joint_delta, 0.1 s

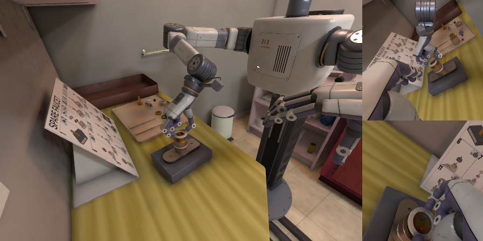R joints 98 19 -104 101 57 -73 94, 574 11 975, 1 7 -100, 100 -5 0, 26, tips 16 19 107, 16 75 107, 6 45 63, -10 43 57, -22 42 51. L joints 57 74 -37 99 128 -78 -51, 480 310 1117, 8 -30 -95, -24 92 -31, 96, tips 15 12 123, 21 -106 124, 4 -106 125, -13 -107 122, -28 -104 102. Torso joints 691. Base. Camera 781 407 1314, -40 -74 -54, -86 51 -6

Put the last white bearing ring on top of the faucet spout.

R493510503507492513508485t500506499i501493498m500500500r500500500l500500500 L500500500499500500499500 B500500500
